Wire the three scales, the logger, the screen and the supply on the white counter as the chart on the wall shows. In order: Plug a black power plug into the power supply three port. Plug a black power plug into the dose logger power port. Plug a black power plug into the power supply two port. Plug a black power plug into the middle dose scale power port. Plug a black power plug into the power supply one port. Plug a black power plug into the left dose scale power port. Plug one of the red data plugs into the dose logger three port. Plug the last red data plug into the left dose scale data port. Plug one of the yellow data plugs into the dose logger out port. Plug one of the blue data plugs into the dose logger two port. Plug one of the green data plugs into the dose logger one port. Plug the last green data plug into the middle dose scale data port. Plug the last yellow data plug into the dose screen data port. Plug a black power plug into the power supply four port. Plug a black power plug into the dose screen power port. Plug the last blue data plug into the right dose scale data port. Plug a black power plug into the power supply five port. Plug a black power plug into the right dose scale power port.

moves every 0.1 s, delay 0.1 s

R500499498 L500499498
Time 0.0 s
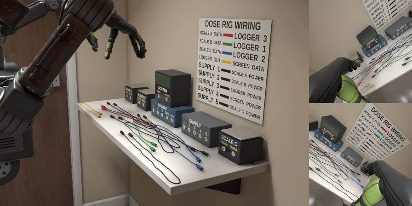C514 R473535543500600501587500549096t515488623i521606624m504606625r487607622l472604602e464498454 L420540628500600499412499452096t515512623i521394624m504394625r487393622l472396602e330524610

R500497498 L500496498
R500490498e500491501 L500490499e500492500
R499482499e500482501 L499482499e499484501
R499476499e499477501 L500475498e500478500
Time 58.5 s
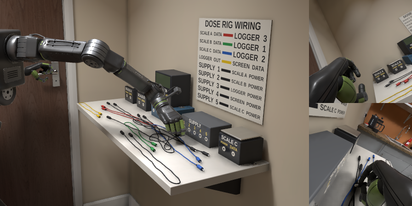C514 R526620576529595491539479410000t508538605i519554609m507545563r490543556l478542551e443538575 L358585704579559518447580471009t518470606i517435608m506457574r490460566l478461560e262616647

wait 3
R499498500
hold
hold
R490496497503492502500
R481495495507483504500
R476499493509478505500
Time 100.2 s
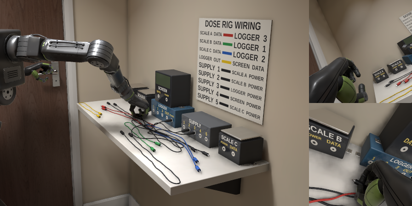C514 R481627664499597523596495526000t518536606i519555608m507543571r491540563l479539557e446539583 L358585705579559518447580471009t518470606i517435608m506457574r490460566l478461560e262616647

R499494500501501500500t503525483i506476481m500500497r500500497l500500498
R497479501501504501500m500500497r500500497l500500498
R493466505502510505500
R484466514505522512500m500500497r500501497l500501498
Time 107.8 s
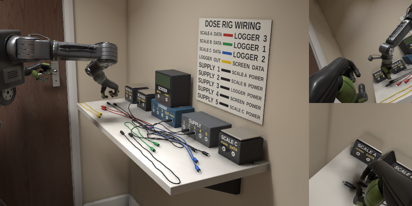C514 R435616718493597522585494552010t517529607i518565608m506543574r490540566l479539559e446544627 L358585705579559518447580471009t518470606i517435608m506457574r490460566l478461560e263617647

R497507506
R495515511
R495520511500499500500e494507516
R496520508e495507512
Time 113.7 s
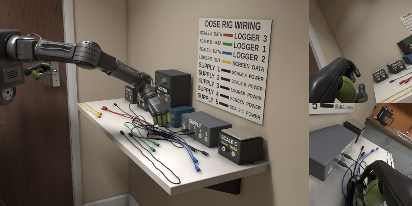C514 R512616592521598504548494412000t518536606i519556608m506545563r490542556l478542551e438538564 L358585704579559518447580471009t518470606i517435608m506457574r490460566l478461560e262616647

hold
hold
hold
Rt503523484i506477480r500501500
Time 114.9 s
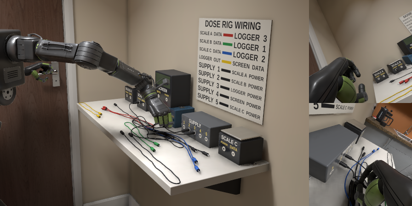C514 R513617593522598504547493412000t518536606i519556608m506545563r490543556l478542551e439539566 L358585704579558518447580471009t518470606i517435608m506457574r490460566l478461560e262616647

hold
R507500504500499501500
R515502509
R518503511
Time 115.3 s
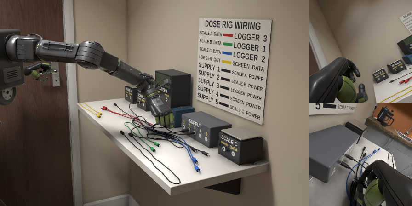C514 R515617594521598504548493412000t518536606i519556608m506545563r490543556l478542551e440539567 L358585704579558518447580471009t518470606i517435608m506457574r490460566l478461560e262616647

R518503511500499500500
R515504509
R512504507
R508503504
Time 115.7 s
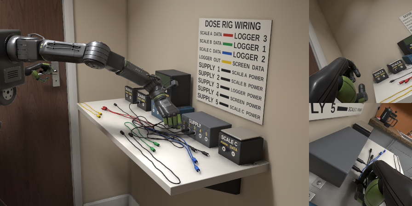C514 R523620598520598504549494413000t518536606i519556608m506545563r490543556l478542551e444540577 L358585705579559518447580471009t518470606i517435608m506457574r490460566l478461560e262616647

R506501503
R505500503
R505499504
R505498503499503500500t502523484i506477479
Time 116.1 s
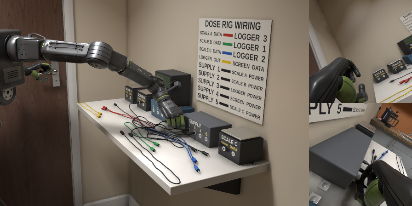C514 R526621600520598504549494413000t518536606i519556608m506545563r490543556l478542551e446540582 L358585705579559518447580471009t518470606i517435608m506457574r490460566l478461560e262616647

R505498504500507499500
R506499506500509499500
R508499507500510499500
R509498508501510499500
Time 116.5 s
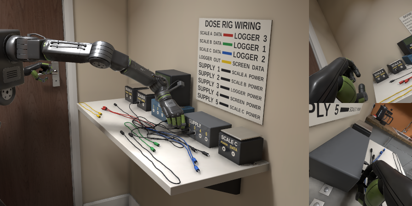C514 R527621600521598501539493408000t516536606i519556608m506545563r490543556l478542551e447541588 L358585704579558518447580471009t518470606i517435608m506457574r490460566l478461560e262616647

R509498508501508499500t507523483i506477481
R507499508
hold
R502499504501495500500
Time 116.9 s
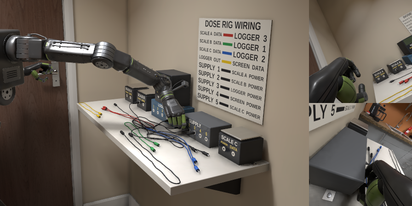C514 R529621601522598499530493405000t513537605i519556608m506545563r490543556l478542551e449542596 L358585704579558518447580471009t518470606i517435608m506457574r490460566l478461560e262616647

R500499502500490501500
R500499502500492501500
R501498503500496500500
R501498503
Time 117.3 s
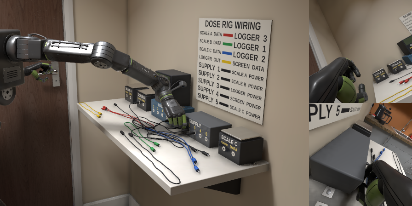C514 R528621601521598501539493408000t514537605i519556608m506545563r490543556l478542551e448541591 L358585704579558518447580471009t518470606i517435608m506457574r490460566l478461560e262616647

hold
Rt505518489i504482487
R498499502t501506497i501493497
R495499501t500499500i500501500
Rt500497500i500503500
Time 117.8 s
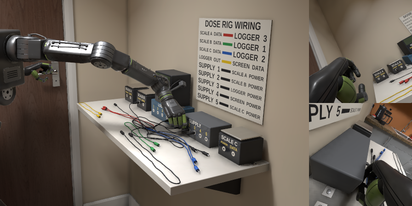C514 R528621601522598501539493408000t514536605i519556608m506545563r490543556l478542551e448541590 L358585704579558518447580471009t518470606i517435608m506457574r490460566l478461560e262616647

Rt499495500i499504499
Rt501491501i499508499m500499505r500499502l500498504
R495497499t502495501i499508499m500498507r500498506l500499503
R488489495t503498501m500498508r500499505l501498506
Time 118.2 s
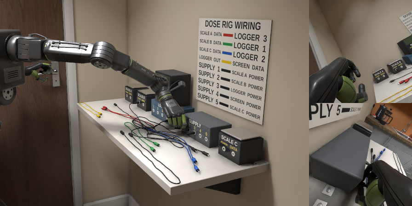C514 R528621602521598502540493409007t514531605i518561608m506544564r490543556l478541551e448541589 L358585705579559518447580471009t518470606i517435608m506457574r490460566l478461560e262616647

R479481490i500502500m500500506r500499503
R464479488501497500500i500499501m500501504r500500502l500500503
R452480492501494500500i500498501m500501503r500500502l500500502
R450483510500490500500r500500502l500500502
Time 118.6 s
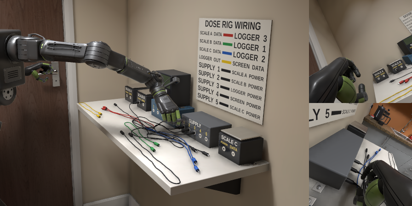C514 R519615598521598502541493409011t517529606i517566607m506543572r490541562l479540557e443539575 L358585705579559518447580471009t518470606i517435608m506457574r490460566l478461560e262616647

R455488530500486501500r500500502
R460493544500483501500r500500502
R464496549500482501500
R466497550500480501500r500500502l501499501
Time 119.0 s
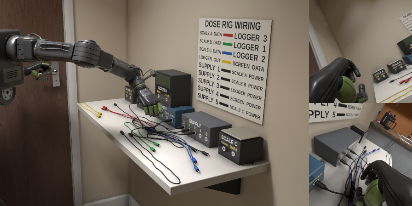C514 R499609608521598507558493419010t517529606i517565608m506543574r490541564l478540559e437537564 L358585704579558518447580471009t518470606i517435608m506457574r490460566l478461560e262616647

R466497550501478501500r500499501
R468497551501477500500
R470497551501477500500
R471498552501476501500
